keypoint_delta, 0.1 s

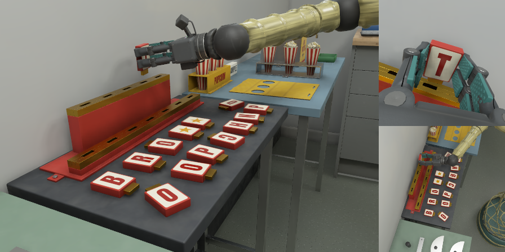R -114 140 907, -92 17 35, 35 -4 94, 49. Camera 320, -1 35 94, 100 2 0

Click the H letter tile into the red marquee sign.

R492502489507498536513504512
